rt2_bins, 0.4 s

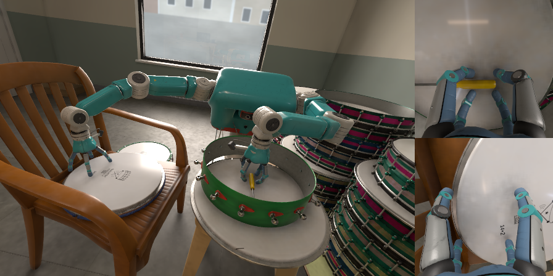R 552 -651 444, 0 10 -99, 81 58 6, 126, tips 0 -73 123, 72 0 123, 0 72 123, -72 0 123. L 581 -3 555, 0 0 -100, -72 -70 0, 48, tips 0 31 123, 30 0 123, 0 -30 123, -30 0 123. Camera 1123 -128 959, -88 -7 -46, -14 98 11

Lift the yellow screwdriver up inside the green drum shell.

0 127 128 128 128 128 128 0 128 128 128 128 128 128 128 128 128 128 128 128 129 127 128 128 128 128 159 128 128 128 128 128 128 128 128 128 128 128 128
